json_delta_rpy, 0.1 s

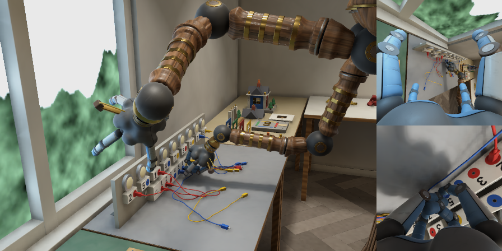R 808 -179 33, 64 0 -77, 77 1 64, 0, tips 0 18 153, 10 0 173, 0 -24 110, -10 0 173. L 704 455 439, 61 -61 -51, 56 -13 82, 195, tips 0 110 179, 110 0 179, 0 -110 179, -110 0 179. Base. Camera 186 1276 747, 37 -88 -29, -93 -38 -3

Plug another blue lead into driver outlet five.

{"right": {"position": {"x": 2.4, "y": 0.0, "z": -0.1}, "rotation": {"roll": 0.3, "pitch": -0.1, "yaw": 0.0}}}
